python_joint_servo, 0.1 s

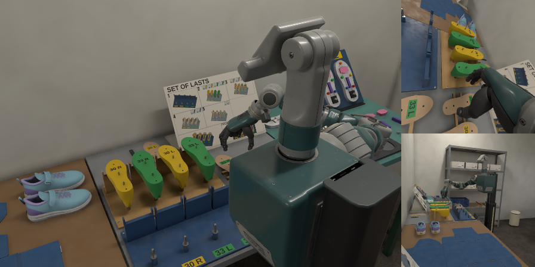R joints 31 63 -26 112 81 -70 -15, 488 -227 152, -1 0 -100, 67 74 -1, 70, tips 15 4 124, 24 89 126, 6 90 125, -10 40 66, -21 39 60. Torso joints 713. Base. Camera -324 462 880, 71 -46 -53, -56 -83 -3
arm.servo_j([0.538, 1.100, -0.462, 1.961, 1.407, -1.217, -0.266])
arm.gripper.move(0.070)
arm.move_thumb(0.015, 0.004, 0.124)
arm.move_index(0.024, 0.089, 0.126)
arm.move_middle(0.006, 0.090, 0.125)
arm.move_ring(-0.010, 0.040, 0.066)
arm.move_little(-0.021, 0.039, 0.060)
torso.move(0.713)
base.move(0.000, 0.000, 0.000)

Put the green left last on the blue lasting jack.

arm.servo_j([0.669, 0.965, -0.531, 1.836, 1.438, -1.316, -0.433])
